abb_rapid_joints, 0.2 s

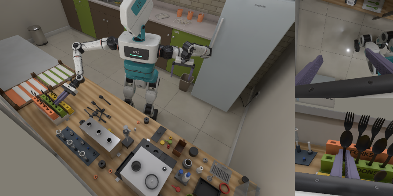R joints 57 75 -84 103 -14 -48 107, 614 -498 133, 91 -33 -26, -34 -94 1, 8. L joints 87 105 -47 139 122 -114 41, 199 380 264, 0 0 -100, 0 -100 0, 128. Torso joints 328. Base. Camera 1148 314 1016, -65 -13 -75, -24 97 4
T_ROB_R: MoveAbsJ [57.2,75.2,-83.6,103.3,-14.1,-48.4,106.5], vmax, fine, tool0;
T_ROB_R: g_MoveTo 7.6;
T_ROB_L: MoveAbsJ [86.9,104.7,-47.3,138.6,122.4,-114.3,41.5], vmax, fine, tool0;
T_ROB_L: g_MoveTo 128.0;
Set_torso [327.5];
Set_base [0.0,0.0,0.0];

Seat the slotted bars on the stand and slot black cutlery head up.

T_ROB_R: g_MoveTo 22.6;
Set_base [0.3,0.1,0.0];
